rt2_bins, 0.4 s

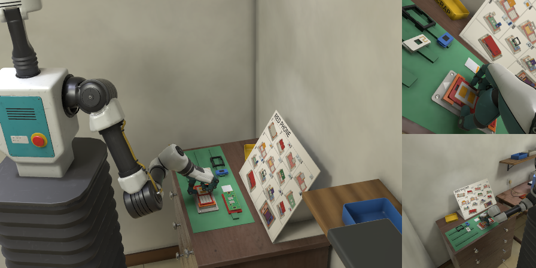R 272 -434 15, 0 -1 -100, 38 -93 1, 28, tips 16 16 107, 16 76 108, 6 44 71, -10 41 63, -21 40 57. Base. Camera -1275 -688 1196, 85 14 -51, 13 -99 -5

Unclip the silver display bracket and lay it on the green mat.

0 128 128 128 128 128 126 185 128 130 128 128 128 128 128 128 129 128 127 130 128 127 129 128 128 128
